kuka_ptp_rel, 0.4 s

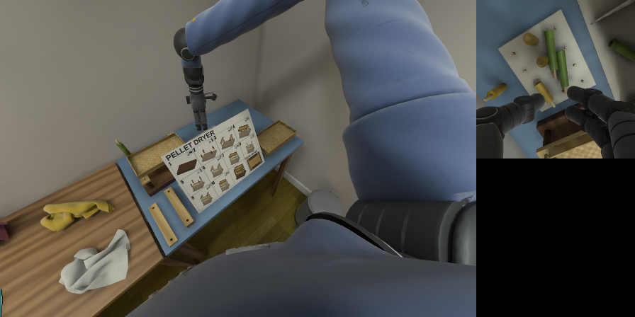R joints 114 21 -126 99 -57 19 -5, 790 -61 939, -1 6 -100, -99 14 2, 29, tips 0 -27 176, 15 25 178, -15 25 178. Torso joints 677. Base. Camera 128 -29 1485, 57 -20 -80, -33 -94 0

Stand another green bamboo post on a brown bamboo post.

PTP_REL {A1 -1.04, A2 -3.01, A3 -0.16, A4 0.82, A5 -3.44, A6 -2.73, A7 -8.60}
GRIP(27.8)
SET_thumb({thumb_x 0.0, thumb_y -1.9, thumb_z 0.5})
SET_index({index_x 0.0, index_y 1.1, index_z 1.0})
SET_middle({middle_x 0.0, middle_y 1.1, middle_z 0.8})
